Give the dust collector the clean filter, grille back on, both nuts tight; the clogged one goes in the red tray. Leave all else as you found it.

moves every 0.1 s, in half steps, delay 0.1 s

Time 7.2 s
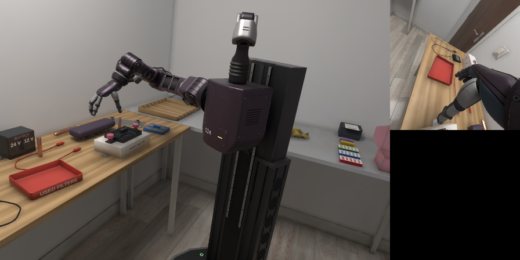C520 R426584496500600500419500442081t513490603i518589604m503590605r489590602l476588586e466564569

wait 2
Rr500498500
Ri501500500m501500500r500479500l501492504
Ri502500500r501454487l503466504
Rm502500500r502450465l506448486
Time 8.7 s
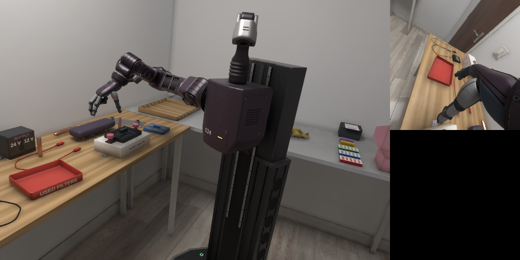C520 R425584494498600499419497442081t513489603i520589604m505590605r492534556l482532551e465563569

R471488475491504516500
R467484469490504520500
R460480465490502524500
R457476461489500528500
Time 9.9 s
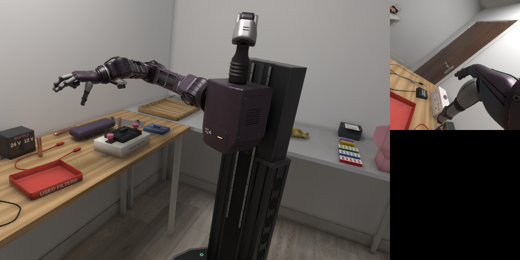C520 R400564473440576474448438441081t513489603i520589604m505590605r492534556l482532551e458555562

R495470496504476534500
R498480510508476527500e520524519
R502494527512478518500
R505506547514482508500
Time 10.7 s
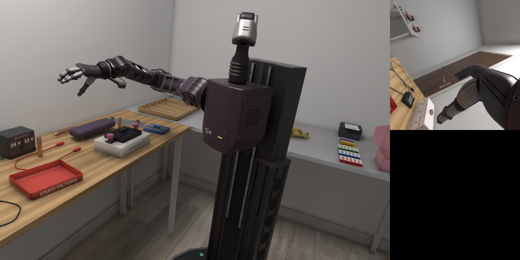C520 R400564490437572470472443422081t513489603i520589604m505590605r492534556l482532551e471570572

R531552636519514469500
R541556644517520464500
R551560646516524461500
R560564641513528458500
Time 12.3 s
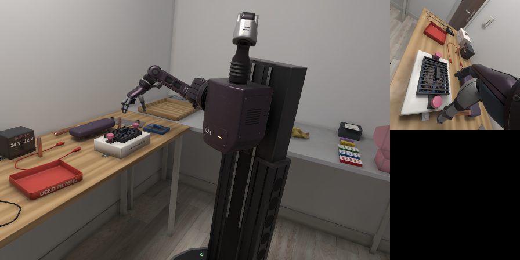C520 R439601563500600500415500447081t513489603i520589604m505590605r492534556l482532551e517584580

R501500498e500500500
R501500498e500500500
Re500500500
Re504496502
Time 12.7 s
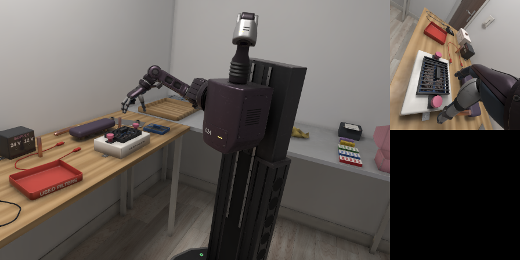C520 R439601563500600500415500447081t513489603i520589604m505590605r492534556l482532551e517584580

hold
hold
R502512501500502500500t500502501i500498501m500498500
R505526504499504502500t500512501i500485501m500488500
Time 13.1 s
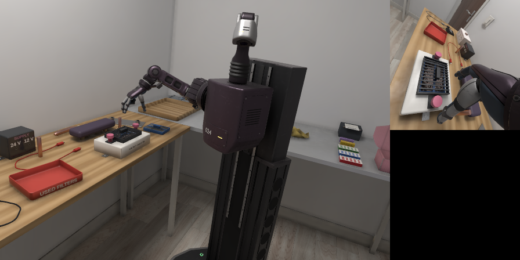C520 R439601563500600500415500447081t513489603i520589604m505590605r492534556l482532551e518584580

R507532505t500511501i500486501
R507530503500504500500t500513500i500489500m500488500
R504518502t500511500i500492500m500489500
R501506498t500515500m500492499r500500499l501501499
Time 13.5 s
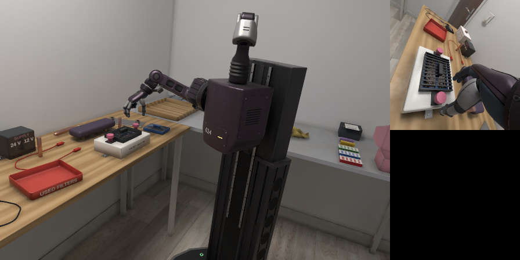C520 R440607565500600499414500450059t513503604i520574606m505576605r492534556l482532551e521587579

Rt500505500i500498500m500496500r499500500
Rt501514498i500495499m500493499r500500499
Rt500497500i500499500m500499501r500500501
hold
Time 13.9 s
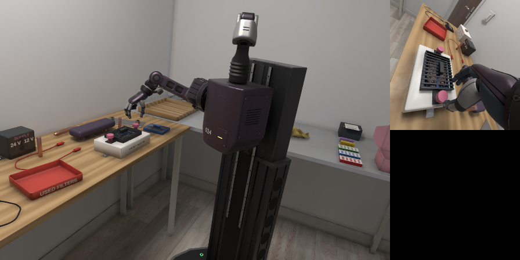C520 R440608565500600499414500450038t513517604i520567605m505567605r491534555l482533550e521587579

Ri500502500m500502500
Rt500497500
hold
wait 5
R500524496502500501500t500506500i500497500m500498500r500500499
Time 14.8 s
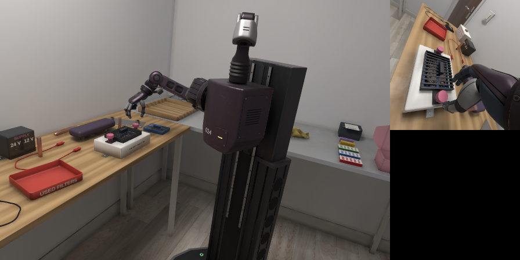C520 R440608565500600499414500450046t513510604i520569605m505569605r492534556l482533550e521587579

R499546497t501522496i499490499m500490498r500500498l500500499
R499550497t500510499i500495500m500496500r500500499l500499500
R499540497t502522494i499488498m499488497r500500498l500500498
R501524498t499498501i501496500m500497501r500500501l500500501
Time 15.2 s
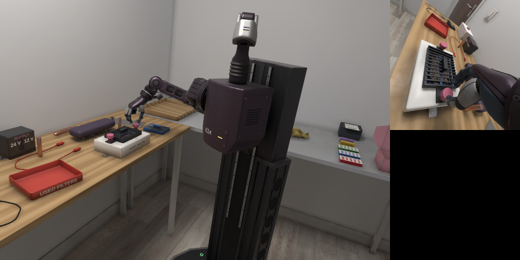C520 R440616564500600500414500450025t513524603i519562605m505562604r492534555l482533549e523591577

R499516497t499493502i501497500m500497501
Rt500493503i501502501m500503502
Rt501501501i500499500m500499500r500500499l500500499
Rt501504500i499497499m500498499
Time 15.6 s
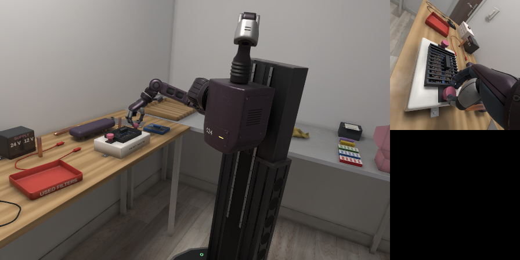C520 R440616564499600501414500450022t512524603i520558605m505559605r492534555l482533550e522591577

Rt501505500m500497499r500500498l500500498
Rt501505499i500497499m500497499r500501498
Rt501506500i500498500
Rt501507499i500498500m500497499
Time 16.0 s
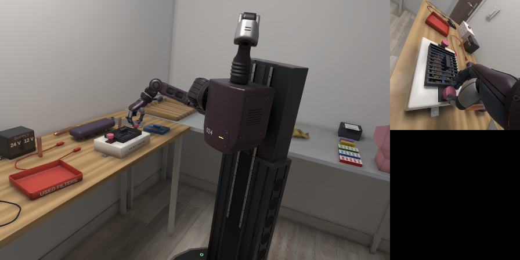C520 R440616565500600501413500450017t512526602i519555604m505556604r492534553l482533548e522591577

R496504498t501505500i500499500m500499500
R496484498t501497502i500505501m500505501r500500501l501500501
R497466497t500487502i500512501m500511501r500500502
R500452496t499484501i500513501m500512501r500499502
R503460497r500500501l500500501
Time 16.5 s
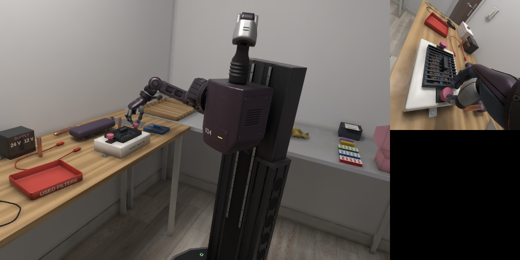C520 R439612565500600500414500450031t513519604i519563605m505563605r492534554l482533549e521589578

R502480496r500500501l500500501
R499494497r500500501
hold
hold
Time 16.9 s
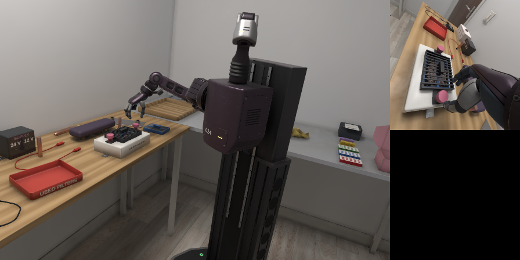C520 R440608565500600500414500450045t512511604i520568605m505568605r492534555l482533550e521588578

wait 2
R495500491500498500500
R482496482
R462492465500494500500
R445488445502492501500
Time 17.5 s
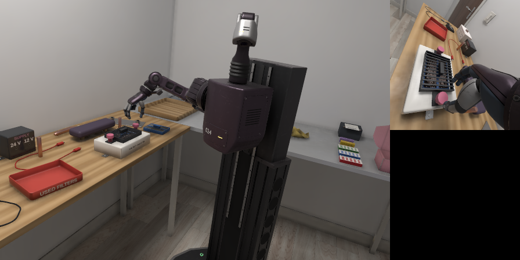C520 R436607561499600500415500448045t512510604i520568605m505568605r492534556l482533550e517587579

R431486425504490502500e423476510
R424480406503488503500e407468506
R420474390503486503500
R421470375504484506500
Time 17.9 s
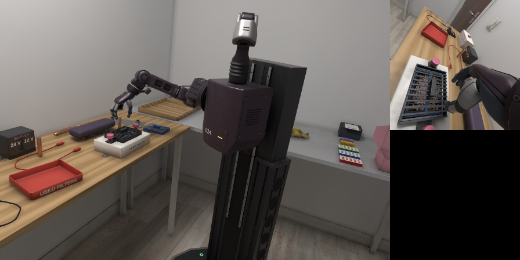C520 R423604546499600502419500442045t512510604i520568605m505568605r492534556l482533550e498581580

R427468365506484507500
R439466357508484507500
R451466355509484510500
R463468358509484510500
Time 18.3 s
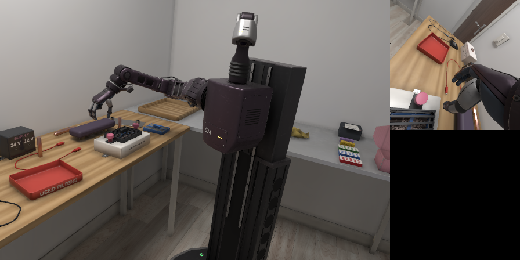C520 R408597515493599507427500432045t512510604i520568605m505568605r492534556l482533550e473569574

R476470367509486510500
R486474380506486511500
R496480397506488511500
R501486416507490509500
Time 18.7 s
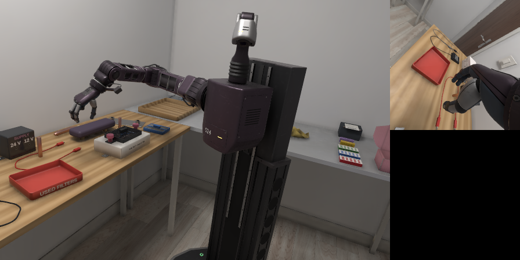C520 R404592493486598512433499426045t512510604i520568605m505568605r492534556l482533550e457556562

R503490434506492507500e467456459
R504492454502494505500
R503494476
hold
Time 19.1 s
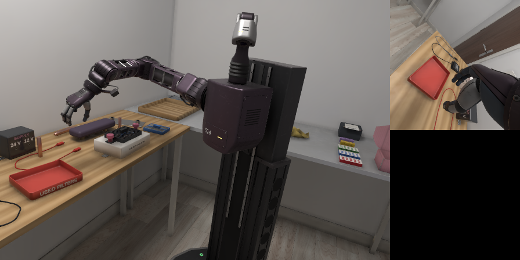C520 R404590481481597515437499422045t512510604i520568605m505568605r492534556l482533550e451549555

R503500499500500500500
hold
hold
R501498498
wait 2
R501500498
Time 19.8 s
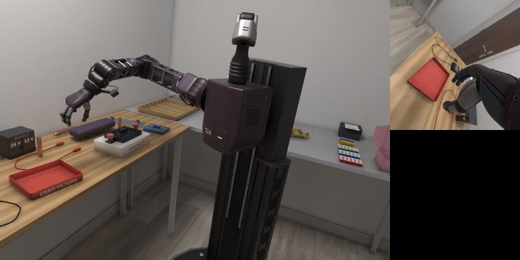C520 R404590480481597514437499422045t512510604i520568605m505568605r492534556l482533550e451549555

R500502496501500503500
R499504493
R497506490498500504500e498492495
R494508489498498506500e500484496
R494510489500498506500e500482496
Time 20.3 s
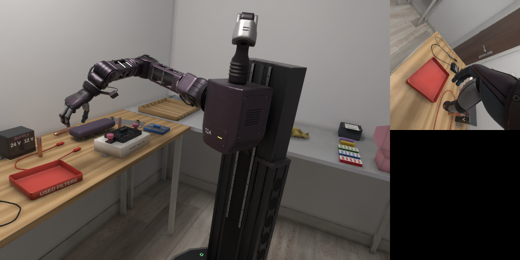C520 R403592479478597514438497422045t512510604i520568605m505568605r492534556l482533550e451547554

R491512490500498506500e499482493
R490514492499498508500e501474492
R488516497498498510500e503470493
R488516502498498510500e505468493
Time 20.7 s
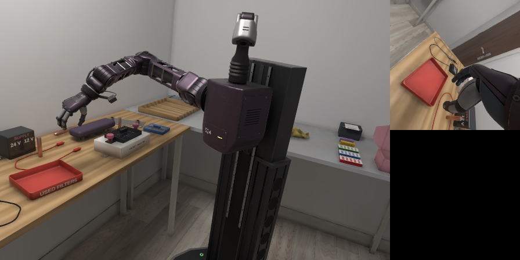C520 R400594477473596513439494421045t512510604i520568605m505568605r492534556l482533550e451542552

R487514510501496509500e507466494
R488514519501496509500e512462496
R488512530501498507500e516460498
R487512542501498507500e520456499
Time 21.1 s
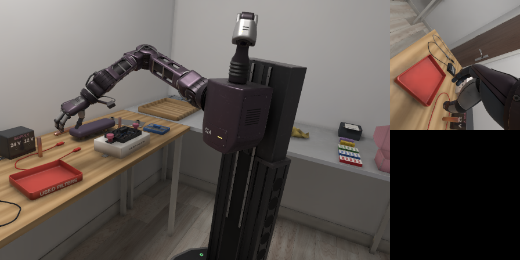C520 R397598481467594512441490420045t512510604i520568605m505568605r492534556l482533550e453534550

R491510555e525454502
R494506569503500503500e531452504
R499504582504504502500e537454509
R505502595503506499500e543454511
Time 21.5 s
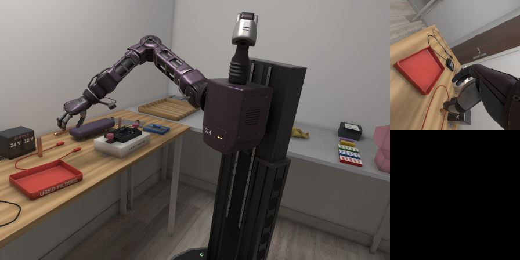C520 R395599495464592513442489420045t512510604i520568605m505568605r492534556l482533550e459524552

R514500603502508494500e547456512
R521496612503510493500e552458515
R532496619501512492500e556462516
R543496619498514488500
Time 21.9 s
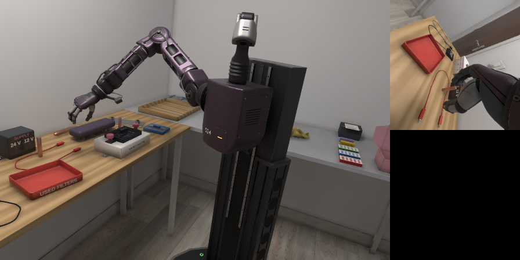C520 R398599515468593515437491423045t512510604i520568605m505568605r492534556l482533550e470516555

R556498618497516486500
R563498612495518485500
R570500604493518484500e560482518
R573502597492518484500e558488517
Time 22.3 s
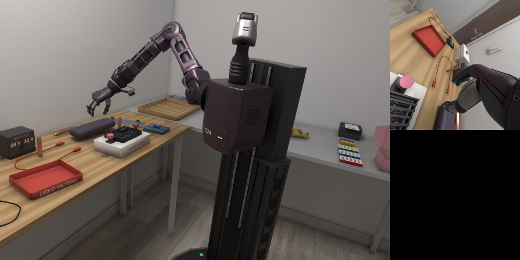C520 R411599542480597514427494432045t512510604i520568605m505568605r492534556l482533550e484511560

R578506585490518483500e554492515
R577508572490518483500e549494513
R573508560489518485500e545496512
R567508549490516487500e539498509
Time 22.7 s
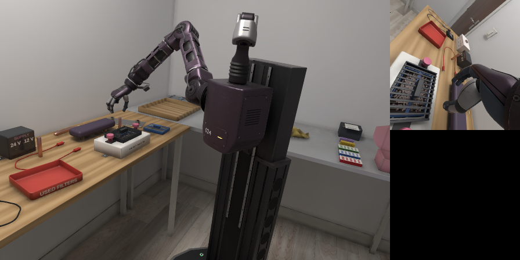C520 R426600556490599508420497441045t512510604i520568605m505568605r492534556l482533550e495510563

R559508537492512488500e531500508
R548508526491510490500
R536506517492508493500
R524504510496506494500
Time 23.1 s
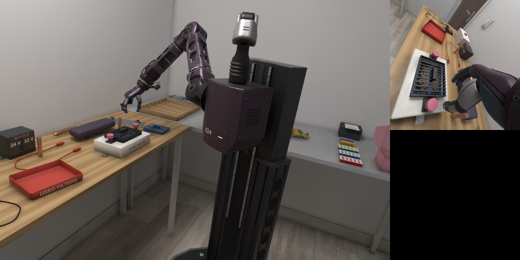C520 R438602564498600501415499448045t512510604i520568605m505568605r492534556l482533550e502510565

R512502503
hold
hold
R501522498t500503500i500497500m500497500
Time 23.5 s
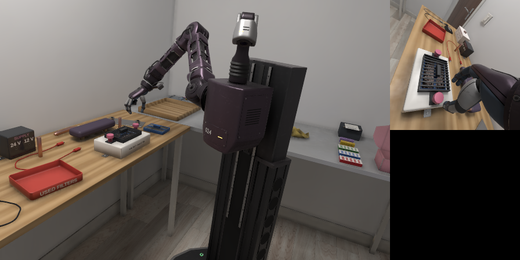C520 R440602565500600500414500450045t512510604i520568605m505568605r492534556l482533550e502510565

R503546499t501511499i500495499m500495499r500500499
R503560499t500502500i500498500m500498500r499500500
R503560499t501513498i500493499m500494499r500500499l500500499
R503550497500500500500t500496501i500501501m500501501r500500501l500500501
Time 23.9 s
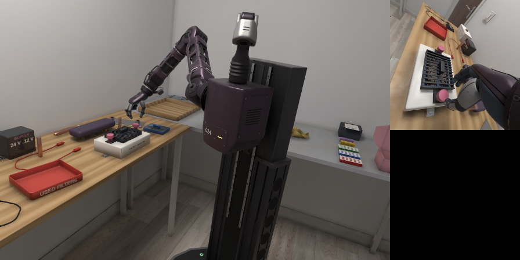C520 R441613565500600500414500450034t513517604i520564605m505564605r491534555l482533550e501518571

R502538496t500502501i500496500m500496501
R501522498t500501501i500496500m500496501l500500501
R501510498t500504500m500495500
Rt500504500i500495500
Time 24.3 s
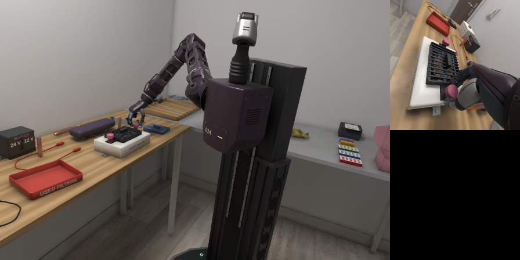C520 R441619565500600500414500450029t513519605i520560605m505561606r492534556l482533551e500522573

Rt500501500i501500500r500500499
Rt501514496i499493498m500492497r500500498l500500499
Rt504534484i498483494m499482492r500500497l501500498
Rt507546469i497473489m499473486
Rt507546466i497472487m499472485r500500498l501500498
